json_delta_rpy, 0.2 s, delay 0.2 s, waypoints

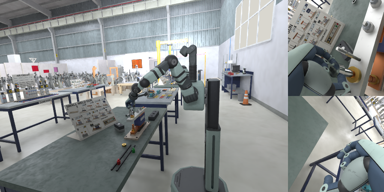R 509 -408 314, 0 0 -100, 98 -20 0, 26, tips 13 13 91, 13 66 91, 5 37 62, -8 34 55. L 485 362 203, -1 3 -100, -86 51 2, 12, tips 15 -22 91, 15 -55 92, 6 -38 53, -8 -35 47. Base. Camera 50 1348 518, 31 -93 -19, -95 -31 -6

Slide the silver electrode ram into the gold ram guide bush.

{"right": {"position": {"x": -0.3, "y": -0.7, "z": -0.1}, "thumb": {"thumb_x": -0.4, "thumb_y": -0.3, "thumb_z": 0.0}, "index": {"index_x": -0.5, "index_y": 0.1, "index_z": 0.9}, "middle": {"middle_x": 0.0, "middle_y": 0.4, "middle_z": -0.1}, "ring": {"ring_x": 0.0, "ring_y": 0.0, "ring_z": 0.1}}, "left": {"position": {"x": 0.8, "y": -0.3, "z": -30.4}, "grip": 0.00, "thumb": {"thumb_x": 0.7, "thumb_y": -9.2, "thumb_z": -3.6}, "index": {"index_x": 2.2, "index_y": 10.3, "index_z": -4.7}, "middle": {"middle_x": 0.0, "middle_y": 0.5, "middle_z": 0.7}, "ring": {"ring_x": 0.0, "ring_y": 0.4, "ring_z": 0.7}}, "base": {"forward": -0.3, "left": 0.7, "turn_left": 0.0}}
